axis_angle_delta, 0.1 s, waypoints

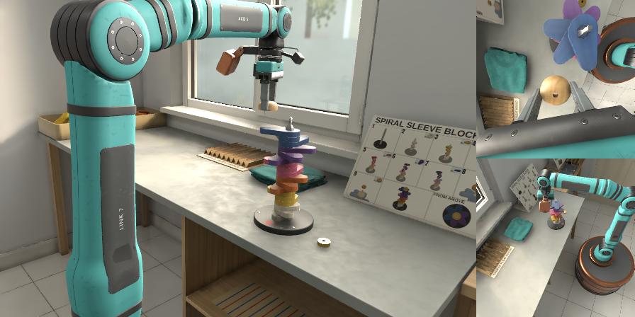R 610 124 318, 0 1 -100, -91 -42 0, 54. Base. Camera -186 -596 467, 66 70 -28, 73 -68 3

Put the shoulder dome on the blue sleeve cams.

position: -2.4 -7.6 2.8; rotation: -0.95 0.16 -0.26 0.5; gripper: 4.8
base: 0.1 0.0 0.0
